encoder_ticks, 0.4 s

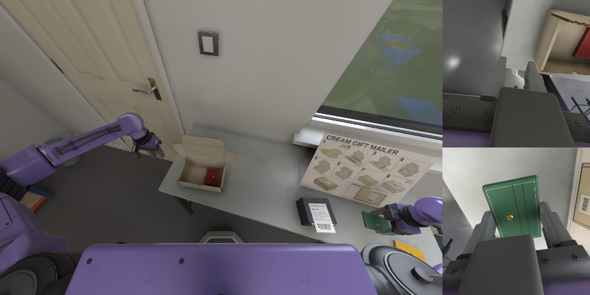R joints 63 109 73 89 -62 -56 -84, 219 -668 76, 0 0 -100, 95 -31 0, 67. L joints 88 64 77 101 -62 -86 49, 493 298 175, -2 -13 -99, -18 -97 13, 29. Torso joints 845. Base. Head 0 55. Camera 122 -1 770, 57 0 -82, 0 -100 0
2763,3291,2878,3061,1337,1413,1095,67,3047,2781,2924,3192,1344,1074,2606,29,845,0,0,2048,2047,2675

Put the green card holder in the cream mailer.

2718,3331,2963,3271,1205,1387,1446,61,3047,2781,2924,3192,1344,1074,2606,29,845,0,0,2048,2048,2675
